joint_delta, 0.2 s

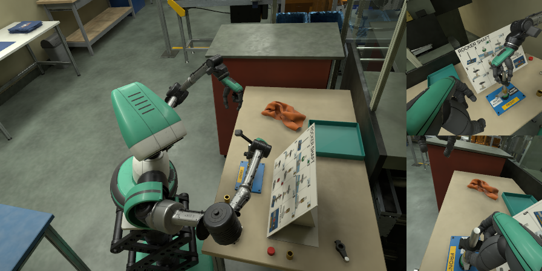R joints 125 36 -102 99 125 -48 14, 488 47 1010, -33 28 -90, 66 75 -1, 13, tips 14 27 124, 15 66 125, 7 45 63, -10 43 56, -22 42 51. L joints 100 70 -45 105 112 -90 21, 449 232 1143, -17 -31 -94, -87 49 0, 23, tips 15 -20 124, 15 -73 126, 6 -43 74, -10 -40 66, -21 -40 60. Torso joints 174. Base. Camera 293 -817 1922, 0 75 -66, 99 -10 -12

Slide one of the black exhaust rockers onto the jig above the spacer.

R495522447552450591594487t503520494i503481494m500500500r499500500l500500500 L500500500499500500499501t500500500i500500500m500500500r500500500l500500500 B500500500
